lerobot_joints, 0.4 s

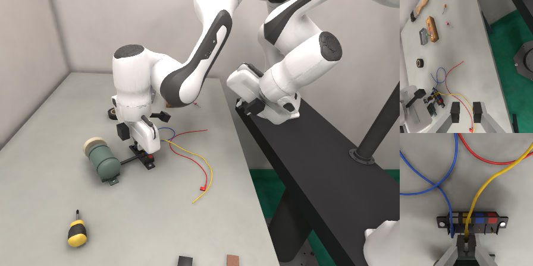R joints 31 37 -5 101 4 42 -3, 655 -66 45, 0 0 -100, -44 90 0, 4. L joints 64 4 4 136 122 -9 4, 336 -60 158, 33 -49 -80, -77 35 -53, 18. Camera 633 508 514, -22 -77 -60, -97 22 8
{"right_j1.pos": 30.6, "right_j2.pos": 36.6, "right_j3.pos": -4.9, "right_j4.pos": 100.8, "right_j5.pos": 4.4, "right_j6.pos": 42.4, "right_j7.pos": -2.7, "right_grip.pos": 5, "left_j1.pos": 63.8, "left_j2.pos": 3.9, "left_j3.pos": 4.5, "left_j4.pos": 135.6, "left_j5.pos": 122.0, "left_j6.pos": -8.8, "left_j7.pos": 3.6, "left_grip.pos": 22}

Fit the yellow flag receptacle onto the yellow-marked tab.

{"right_j1.pos": 30.6, "right_j2.pos": 37.8, "right_j3.pos": -4.9, "right_j4.pos": 100.5, "right_j5.pos": 4.3, "right_j6.pos": 42.5, "right_j7.pos": -2.7, "right_grip.pos": 0, "left_j1.pos": 63.5, "left_j2.pos": 3.9, "left_j3.pos": 4.7, "left_j4.pos": 135.6, "left_j5.pos": 121.8, "left_j6.pos": -8.8, "left_j7.pos": 3.9, "left_grip.pos": 22}
